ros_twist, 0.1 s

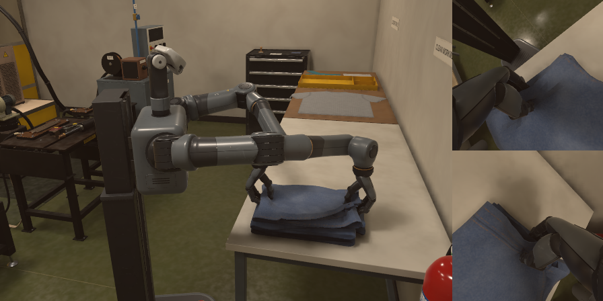R 687 -157 904, -52 18 -83, 79 -26 -55, 14, tips 18 33 123, 25 62 125, 6 64 124, -14 59 121. L 412 -69 903, 53 -18 -83, 78 -26 56, 8, tips 17 -36 122, 25 -61 124, 6 -60 123, -14 -58 121. Base. Camera 181 -1291 1590, 6 93 -37, 100 -8 -2

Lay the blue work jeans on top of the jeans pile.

right_twist: {linear: {x: 0.001, y: -0.005, z: -0.005}, angular: {x: 0.00, y: 0.00, z: 0.00}}
right_gripper: {position: 0.000}
right_thumb: {thumb_x: 0.000, thumb_y: 0.000, thumb_z: 0.000}
right_index: {index_x: 0.000, index_y: 0.000, index_z: 0.000}
right_middle: {middle_x: 0.000, middle_y: 0.000, middle_z: 0.000}
right_ring: {ring_x: 0.000, ring_y: 0.000, ring_z: 0.000}
left_twist: {linear: {x: -0.004, y: 0.000, z: -0.003}, angular: {x: 0.00, y: 0.00, z: 0.00}}
left_gripper: {position: 0.000}
left_thumb: {thumb_x: 0.000, thumb_y: 0.000, thumb_z: 0.000}
left_index: {index_x: 0.000, index_y: 0.000, index_z: 0.000}
left_middle: {middle_x: 0.000, middle_y: 0.000, middle_z: 0.000}
left_ring: {ring_x: 0.000, ring_y: 0.000, ring_z: 0.000}
cmd_vel: {linear: {x: 0.000, y: 0.000}, angular: {z: 0.00}}
